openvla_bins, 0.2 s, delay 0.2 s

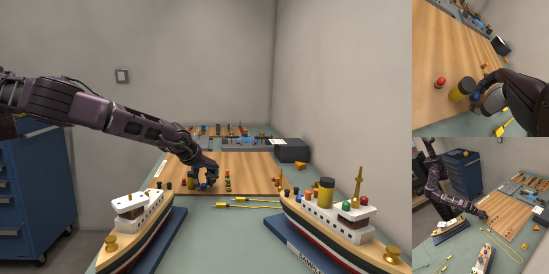R -4 144 729, 5 95 29, 73 -23 64, 29, tips 13 19 105, 19 60 105, 6 60 105, -8 34 55, -17 33 50. Base. Camera 357, -1 -97 -26

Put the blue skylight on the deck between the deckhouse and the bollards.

128 128 128 128 128 128 57 128 130 128 128 126 128 128 126 128 128 128 128 128 128 128 128 128 128
